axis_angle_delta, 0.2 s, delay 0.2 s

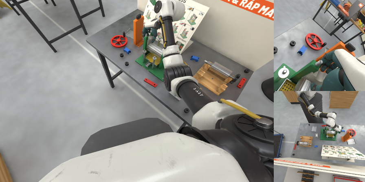R 649 -250 148, 2 1 -100, 81 58 2, 39, tips 15 20 124, 21 74 125, 4 73 125, -13 74 121, -27 76 109. Base. Camera 71 -20 638, 44 -12 -89, -25 -97 1

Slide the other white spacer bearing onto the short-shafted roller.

position: 0.0 0.0 5.6; gripper: 3.8; thumb: 0.0 0.0 0.0; middle: 0.0 0.1 0.0; ring: 0.0 0.0 0.0; little: 0.0 0.0 0.0
base: 0.0 0.0 0.0
